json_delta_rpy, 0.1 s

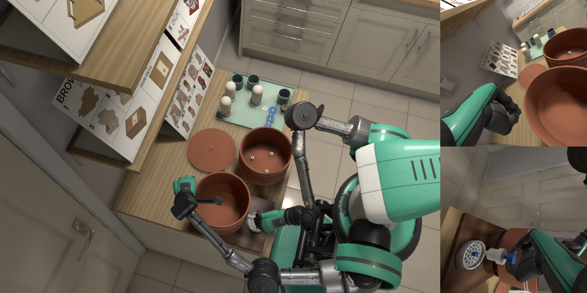R 354 73 153, 53 -41 -74, 62 79 0, 7, tips 16 32 124, 15 63 125, 7 44 63, -9 41 57, -21 40 52. L 606 98 270, 0 0 -100, -38 93 0, 0, tips 14 -40 121, 22 -45 124, 5 -46 123, -10 -42 58, -22 -41 52. Base. Camera 382 484 1556, 13 -42 -90, -96 -29 0

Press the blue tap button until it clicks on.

{"right": {"position": {"x": -0.4, "y": -1.6, "z": -0.2}, "grip": 0.00}, "left": {"grip": 0.01, "thumb": {"thumb_x": -0.7, "thumb_y": 8.3, "thumb_z": 3.0}, "index": {"index_x": 1.7, "index_y": -4.5, "index_z": 1.7}, "middle": {"middle_x": 0.3, "middle_y": -4.2, "middle_z": 2.0}, "ring": {"ring_x": 0.1, "ring_y": -0.4, "ring_z": -1.2}, "little": {"little_x": -0.2, "little_y": -0.2, "little_z": -1.0}}}
